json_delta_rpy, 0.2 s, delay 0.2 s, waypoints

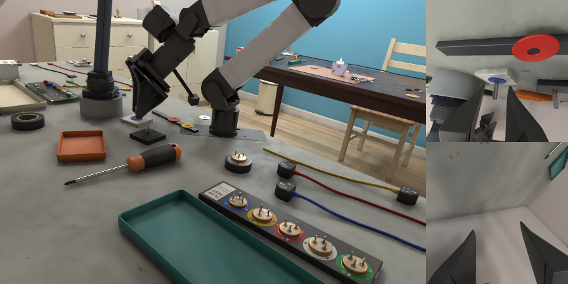R 268 -273 123, 68 47 -57, -17 85 49, 75. L 45 101 28, 29 -65 -70, 92 40 1, 39. Camera 770 247 275, -92 4 -39, 0 100 9

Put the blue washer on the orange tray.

{"left": {"position": {"x": -0.5, "y": 0.3, "z": -4.7}, "rotation": {"roll": -0.2, "pitch": -0.4, "yaw": 0.3}}}
